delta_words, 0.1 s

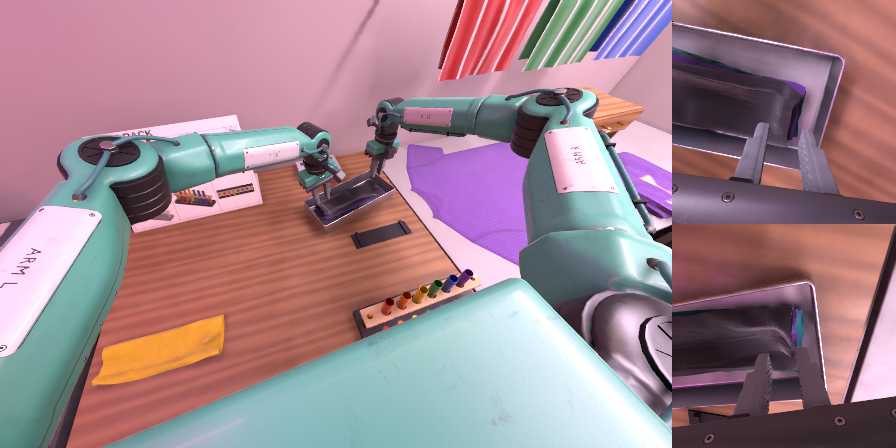R 145 507 661, -9 99 -6, 81 11 57, 24. L -45 505 527, 7 100 6, -81 9 -58, 28. Base. Camera 1419, 0 77 64, 100 0 0

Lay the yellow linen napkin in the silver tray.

R left 1 up 5 near 1 tipaway 0 L right 1 up 4 away 1 B500500500
